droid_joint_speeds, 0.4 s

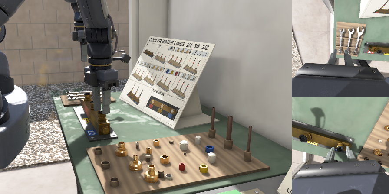R joints -31 52 5 105 -33 40 40, 381 35 861, 0 0 -100, 38 -92 0, 36. L joints 27 24 -10 89 -14 56 -29, 409 492 950, 0 0 -100, 0 -100 0, 24. Torso joints 529. Base. Camera 195 -843 1131, 34 91 -26, 94 -35 1

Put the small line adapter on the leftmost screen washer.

[0.39, -0.31, 0.05, 0.28, -0.16, -0.01, -0.65, 0.61, 0.00, 0.00, 0.00, 0.00, 0.00, 0.00, 0.00, 0.78, 0.000, 0.000, 0.000, 0.000]
